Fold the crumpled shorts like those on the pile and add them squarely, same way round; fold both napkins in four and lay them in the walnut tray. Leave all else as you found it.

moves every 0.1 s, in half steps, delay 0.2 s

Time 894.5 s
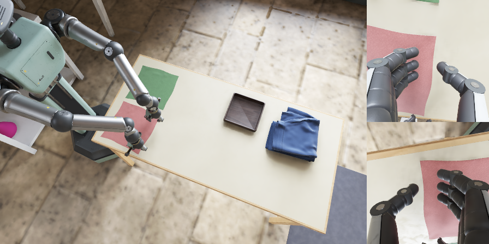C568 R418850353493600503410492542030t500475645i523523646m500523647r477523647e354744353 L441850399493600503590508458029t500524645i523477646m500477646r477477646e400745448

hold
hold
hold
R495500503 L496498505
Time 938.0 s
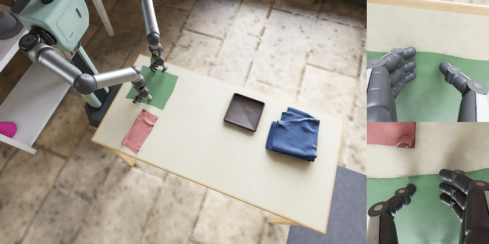C568 R421855437498600501407498536037t500472645i523526646m500527647r477527646e373741399 L444855495497600501593503464037t500528645i523473647m500473646r477473647e432743556

R497498499
R497500499 L498502501
R498504501 L498504501
R498506501 L498506501
R498506501 L498506501
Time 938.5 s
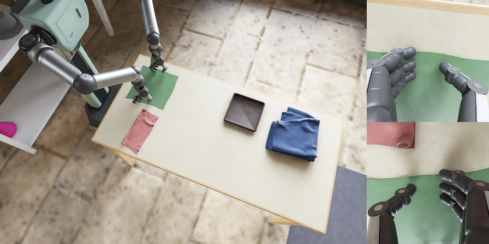C568 R421855437499600501407498536037t500472645i523526646m500527647r477527646e373741399 L444855495498600501593502464037t500528645i523473647m500473646r477473647e432743556

R498506501 L498506501
R497506499 L498504501
R496506500 L498506501
L497508502
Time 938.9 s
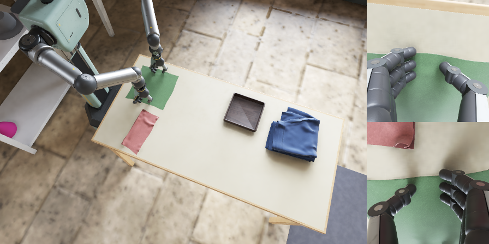C568 R421856437499600500407499536037t500472645i523526646m500527647r477527646e373742399 L444856495498600501593502464037t500528645i523473647m500473646r477473647e431744555

Lt500502501
R497508499 L497506502
hold
Rt500499501m500501501r500500501 Lm500500501
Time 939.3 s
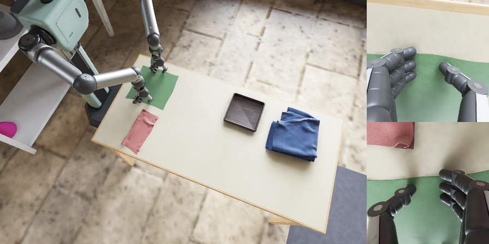C568 R421857437499600500407499536037t500472644i523526646m500527646r477527646e373743399 L444857495499600501593501464037t500528644i523473647m500473646r477473647e431745555

R497506499 Lt500502501
hold
Lt500503501
hold
Lm500499500
Lt500503502
Rt500501500i500499500m500498500r500498500 Lt500500501i500502500m500502500r500502500
Rt500505500i500496500m500495500r500495500 Lt500496501i500505500m500505500r500505500
R496506500r500495500 Lt500495500
Ri500496500m500495500r500495500 Lt500495500i500505500m500505500r500505500
Rt500505500i500496500m500495500r500495500 L494506501501500502500t500495500i500505500m500505500r500505500
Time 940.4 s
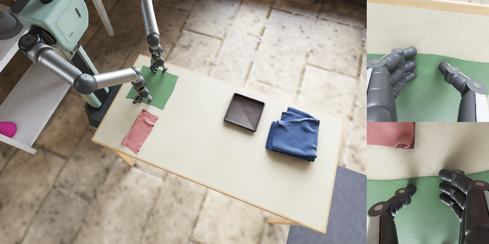C568 R421856437499600500407499536035t500472645i523525646m500525647r477526647e373743399 L444857495499600501593501464034t500527645i523475647m500475647r477475647e431745555

Ri500496500m500495500r500495500 Lt500495500i500505500m500505500r500505500
Rt500504500i500496500m500495500r500495500 Lt500495500i500505500m500505500r500505500
Rt500504500i500496500m500495500r500495500 Lt500495500i500505500m500505500r500505500
Rt500504500i500496500m500495500r500495500 Li500505500m500505500r500505500
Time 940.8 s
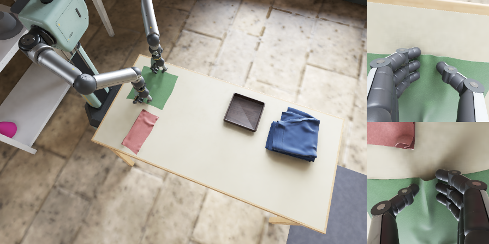C568 R421856437499600500407499536025t500477645i523520646m500520647r477520647e373743399 L444857495499600501593501464024t500522645i523481647m500481647r477481647e431745555

Rt500504500i500496500m500495500r500495500 Lt500496500i500505500m500505500r500505500
R498506501t500504500i500496500m500495500r500495500 Lt500495500i500505500m500505500r500505500
Rt500504500i500496500m500495500r500495500 Lt500501500i500505500m500505500r500505500
R497506502i500496500m500496500r500495500 Lt500501500i500505500m500505500r500505500
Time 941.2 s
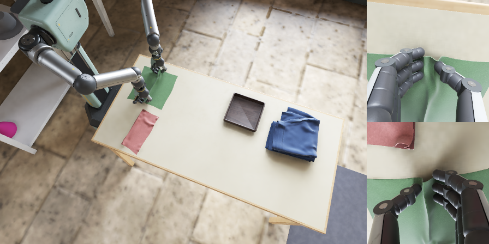C568 R421856437499600500407499536015t500481644i523516646m500514646r477514647e373743399 L444857495499600501593501464016t500519645i523487647m500485647r477487647e431745555

Rt500503500i500496500m500496500r500495500 L494506501i500505500m500505500r500505500
R497506502t500503500i500496500m500496500r500495500 Li500505500m500505500r500505500
Ri500496500m500496500r500496500 Li500505500m500505500r500505500
Rt500503501i500496500m500496500r500496500 Li500506500m500505500r500505500
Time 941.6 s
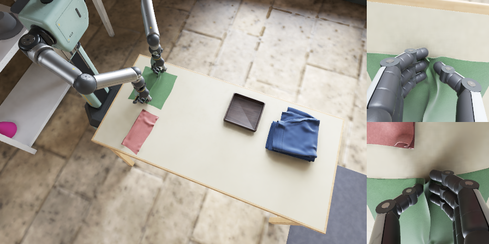C568 R421857437499600501407499536006t500485644i523511646m500508646r477509646e373743399 L444857495499600501593501464010t500518645i523492647m500491647r477492647e431745555

Rt500503501i500496500m500496500r500496500 Lm500505500r500505500
Ri500496500m500495500r500496500 Lt500499500i500501499m500501500r500501500
Rt500499500i500496500m500499500r500496500 Lt500495499i500502499m500502499r500502499
Ri500495500 Lt500491497i500504498m500504498r500504498
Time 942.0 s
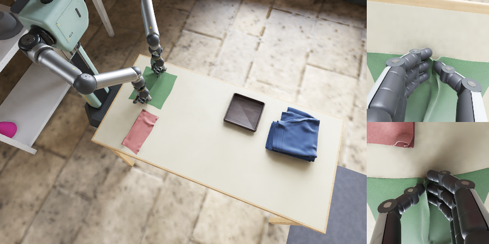C568 R422856437499600500407499536002t500487645i523507646m500506647r477504646e373743400 L444857495499600501593501464005t500519645i523498647m500496647r477498647e431745555

Rt500502499i500501500m500498499r500499500 Lt500489497i500505498m500505498r500505498
R498506501t500506498i500500499m500496499r500499499 L496506500t500490497
Rt500510497i500498498m500494498r500497498
Rt500512496i500496498m500493497r500496498 Lm500507497
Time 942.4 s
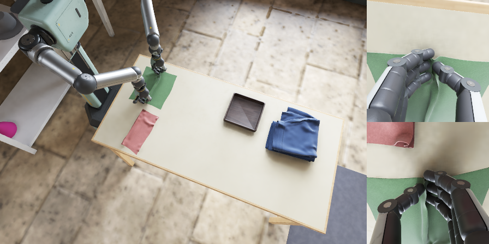C568 R421856437499600500407499536002t500486645i523503646m500506647r477501647e373743400 L444857495499600501593501464002t500516644i523502645m500496646r477501645e431745555

Rr500496498
Lt500492497
hold
hold
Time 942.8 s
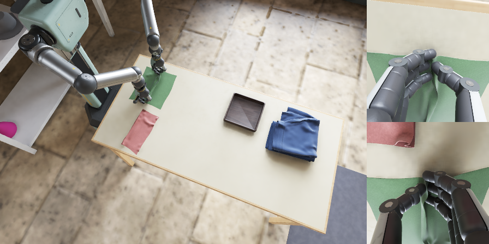C568 R422856437499600500407499536000t500489645i523500645m500507647r477499645e373743400 L444857494499600501593501464001t500515644i523503644m500496647r477502645e431745555

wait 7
Lr500501499
R494504501
R496498500 L496500505500500500500i500501500
R497492499 L498492504
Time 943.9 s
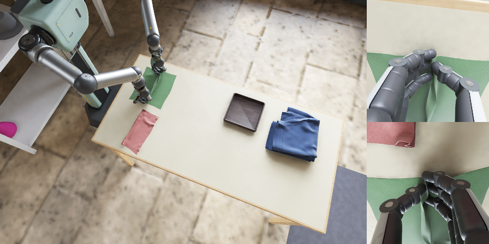C568 R422856437499600500407499536000t500489645i523500644m500507647r477499645e373743400 L444857494499600501593502464000t500514643i523503644m500496647r477503645e431745555

R498480501m500491497 L499480503
R500470500 L498470501499500498500r500501500
R500466500499500498500 L498466501
R497468499i500499500 L498468501
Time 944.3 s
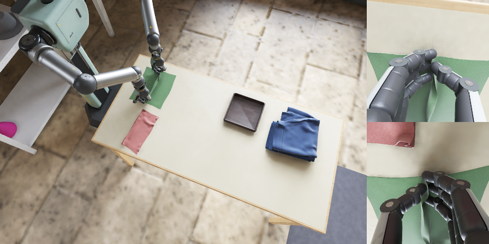C568 R422855437498600500407498536000t500490644i523500644m500507647r477498645e373741399 L444855495499600501593502464000t500513643i523504644m500496647r477503644e431744556

R499474498 L500474500t500494498
R500482500 L500482500i500501500
L500490500m500508497
R498496501r500498499 Lt500494498r500501500
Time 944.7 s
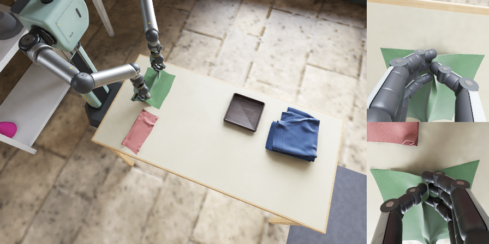C568 R422848437499600500407499536000t500490644i523499644m500508648r477498645e372738398 L444848494499600500593501464000t500512643i523504644m500495647r477504644e432740557

L498498501499500498500
Lt500494498
Lm500509497
Rm500490496
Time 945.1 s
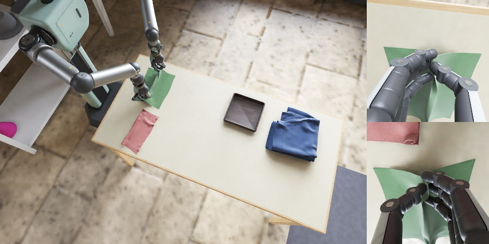C568 R422847437499600500407499536000t500490644i523499644m500508648r477498645e372737398 L444847494500600500593500464000t500512643i523505644m500495647r477504645e432739558

Lt500494497r500501499
hold
Lt500494498r500501500
Lt500494498
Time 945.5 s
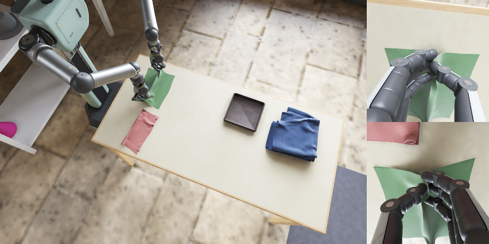C568 R422847437499600500407499536000t500490644i523499644m500508648r477497644e372737398 L444847494500600500593500464000t500511643i523505644m500495648r477504644e432739558

hold
Lm500510496
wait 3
Lm500508496
Lt500495498
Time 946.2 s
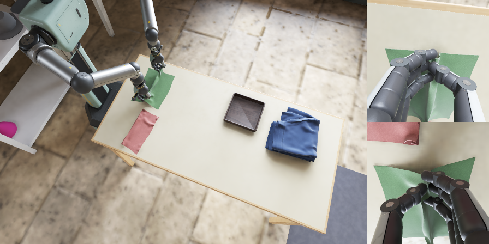C568 R422847437499600500407499536000t500490644i523499644m500508648r477497644e372737398 L444847494500600500593500464000t500509642i523505644m500497648r477505644e432739558

hold
Li500496500m500505496r500496500
hold
hold
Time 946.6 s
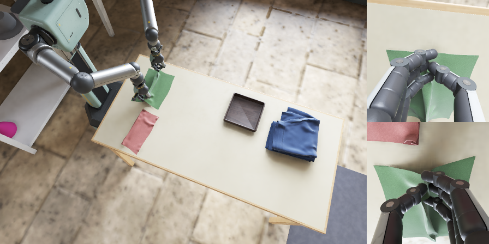C568 R422847437499600500407499536000t500490644i523499644m500508648r477497644e372737398 L444847494500600500593500464000t500509642i523505644m500496648r477505644e432739558

R498494501 L498494501t500499500i500497501m500505497r500497501
R498486501 L498486501t500504502i500496502m500503499r500496502
Lm500502499
L497494499t500504501
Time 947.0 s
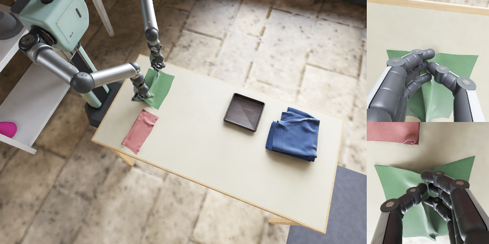C568 R422846437499600500407499536000t500490644i523499644m500508648r477497644e372737398 L444846494500600500593500464000t500508642i523501645m500495647r477501645e432739558

R497498499 Lt500501500i500499500m500503498r500499500
R498498501 L498498501t500496499i500501499m500505498r500501499
L497500499501500502500t500499500i500498500m500501499r500498500
L495500496502500503500t500509501i500486501m500490500r500486501
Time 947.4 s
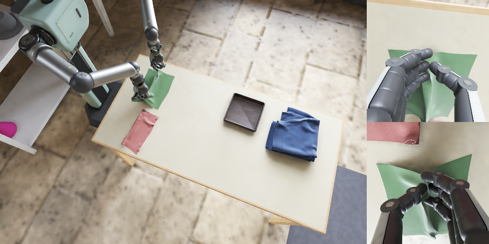C568 R422845437499600500407499536000t500490644i523499644m500508648r477497644e372736398 L444845494500600500593500464000t500511643i523498646m500496647r477498646e432738558

L494502494t500519501i500478501m500476501r500478501
L495502491t500521501i500475501m500480500r500475501
L495502491i500481501m500484500r500481501
L493504493i500489500m500490499r500489500
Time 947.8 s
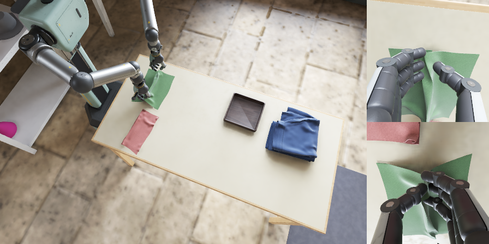C568 R422845437499600500407499536000t500490644i523499644m500508648r477497644e372736398 L444846493498600501593502464021t500521644i523484646m500482647r477484646e432739557

L492504495
L494504494
L493506493r500499500
L493508493
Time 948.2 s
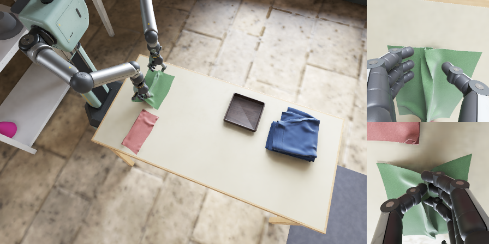C568 R422845437499600500407499536000t500490644i523499644m500508648r477497644e372736398 L443847492498600501593502464045t500532645i523469647m500469646r477469647e432739555

L494508494
L496510493
L495512496
L497514499
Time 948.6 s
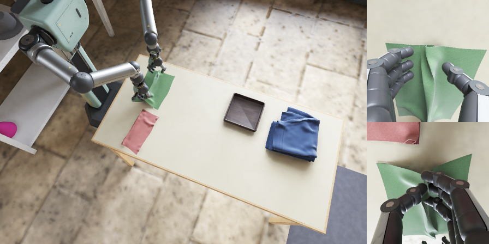C568 R422845437499600500407499536000t500490644i523499644m500508648r477497644e372736398 L442849490498600501593502464046t500533645i523469647m500469646r477469647e431741553

L497514499
L497512499
L498510501
L499510503
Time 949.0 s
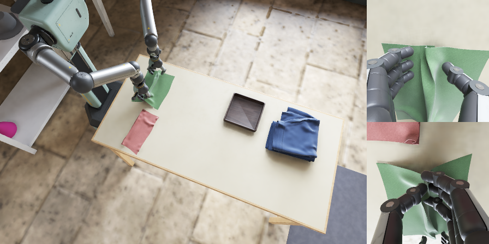C568 R422845437499600500407499536000t500490644i523499644m500508648r477497644e372736398 L441853489498600501593502464046t500533645i523469647m500469646r477469647e431743552

L498508501
hold
L497498502
hold
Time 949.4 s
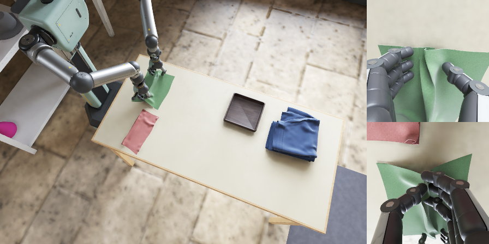C568 R422845437499600500407499536000t500490644i523499644m500508648r477497644e372736398 L442855489498600501593502464046t500533645i523469647m500469646r477469647e431745551

hold
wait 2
L498502501
L498504501
L498506501
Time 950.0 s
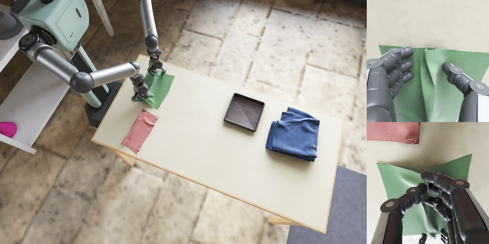C568 R422845437499600500407499536000t500490644i523499644m500508648r477497644e372736398 L441855489498600501593502464046t500533645i523469647m500469646r477469647e431744551

L498504501
L498504501
L498504501
L498506501
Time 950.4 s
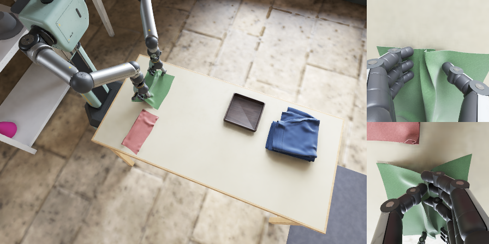C568 R422845437499600500407499536000t500490644i523499644m500508648r477497644e372736398 L441856489498600501593502464046t500533645i523469647m500469646r477469647e431745551

L498506501
hold
hold
Lt500501501
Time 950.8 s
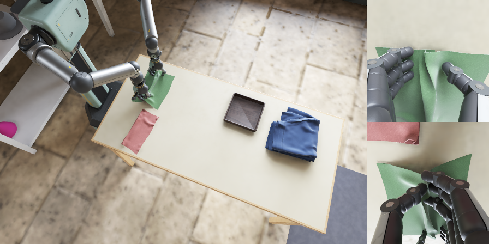C568 R422845437499600500407499536000t500490644i523499644m500508648r477497644e372736398 L442857489499600501593501464046t500532645i523469646m500469646r477469647e431746551

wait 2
Lt500502501
Lt500506501i500496500m500497500r500496500
L497504502t500510500i500491500m500493500r500491499
Lt500516500i500487500m500490500r500486499
L498504501t500520500i500483500m500489501r500488500
Lt500522499i500481499m500488500r500490500
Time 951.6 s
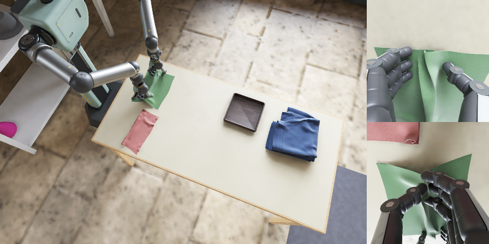C568 R422845437499600500407499536000t500490644i523499644m500508648r477497644e372736398 L441857489499600501593501464050t500534645i523466646m500466646r477465647e431746551

Lt500522498i500480499m500487500r500491501
Lt500521497i500481498m500483500r500490501
L497504502t500519496i500493500m500480499r500488500
Lt500508500i500497501m500480498r500485499
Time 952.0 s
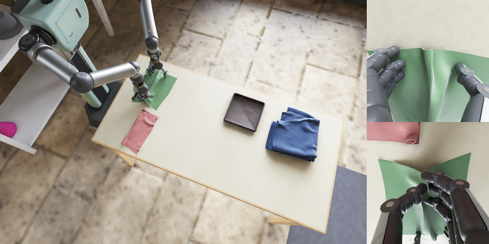C568 R422845437499600500407499536000t500490644i523499644m500508648r477497644e372736398 L442857489498600501593502464085t500556644i523445646m500454646r477452647e431746551

Lt500501501i500498501m500482497r500483498
Lt500497503i500497501m500495500r500485498
L497504502m500503501r500493499
Lt500497502m500506502r500502501
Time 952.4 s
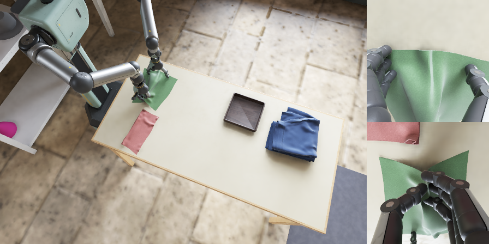C568 R422845437499600500407499536000t500490644i523499644m500508648r477497644e372736398 L442857489498600501593502464124t500571643i523435646m500430645r477435646e431746551

Lt500496502r500505501
Lr500505501
Lt500495502
Lt500494502m500502500
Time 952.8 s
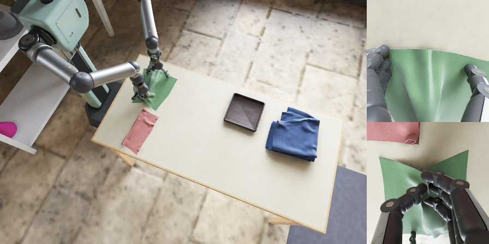C568 R422845437499600500407499536000t500490644i523499644m500508648r477497644e372736398 L442857489499600501593501464121t500571644i523433647m500432646r477431646e431746551

hold
Lt500494502
Lt500494502
Lt500493502i500501500m500501501
L495504503
Lt500493502
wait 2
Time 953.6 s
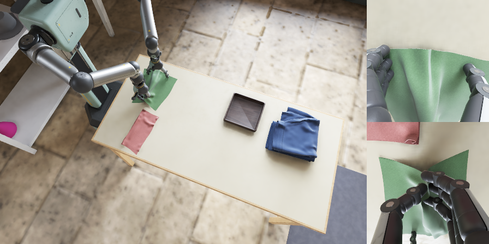C568 R422845437499600500407499536000t500490644i523499644m500508648r477497644e372736398 L442857489499600500593501464117t500568645i523433646m500434647r477433646e431746551

L497506502m500501500
hold
Lt500495501
L497504502
hold
hold
L495506503t500496501
hold
L495504503
Lt500497501
L497506502
hold
L497504502m500499500
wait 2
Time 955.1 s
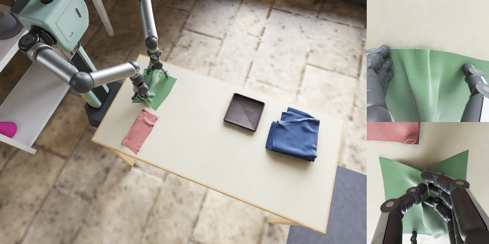C568 R422845437499600500407499536000t500490644i523499644m500508648r477497644e372736398 L442857489499600500593501464115t500567645i523434646m500434647r477433646e431746551

Lt500498500
hold
L497496502
L497488502502500503500m500501500
L498482501t500499501
L498480501t500502500
hold
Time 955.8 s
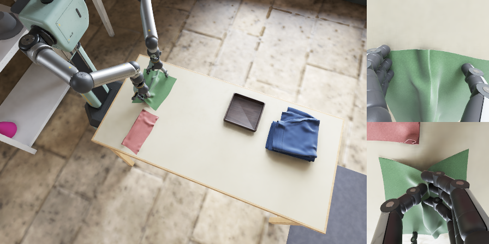C568 R422845437499600500407499536000t500490644i523499644m500508648r477497644e372736398 L441856489498600501593502464115t500566645i523434646m500433647r477433646e431746551

Lm500499500
L498498501
hold
L497496499t500499500i500502500m500502500r500502500
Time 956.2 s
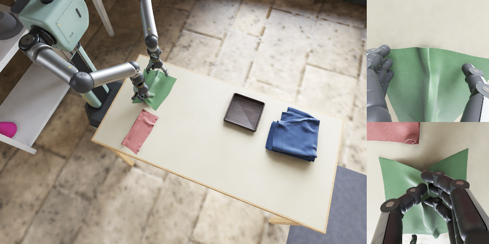C568 R422845437499600500407499536000t500490644i523499644m500508648r477497644e372736398 L441854489498600501593503464116t500568645i523434646m500433647r477433646e431744551

L497490499499500498500t500495500i500506500m500505500r500506500
L499484498496500498500t500492500i500509500m500509500r500509500
L500486500t500490500i500510500m500510500r500510500
L500492500t500492500i500511500m500511500r500511500
L500496500t500493500i500511500m500511500r500511500
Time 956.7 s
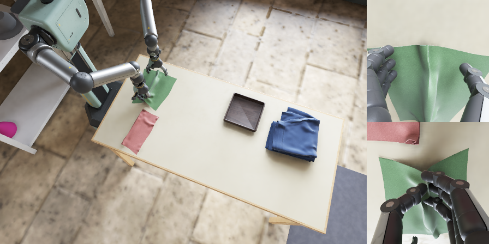C568 R422845437499600500407499536000t500490644i523499644m500508648r477497644e372736398 L442852489499600500593501464104t500562645i523441646m500440647r477441646e431743552

Lt500494500i500511500m500511500r500511500
Lt500494499i500511500m500511500r500511500
L499498503t500492499i500511500m500511500r500512500
Lt500491500i500512500m500512500r500512500
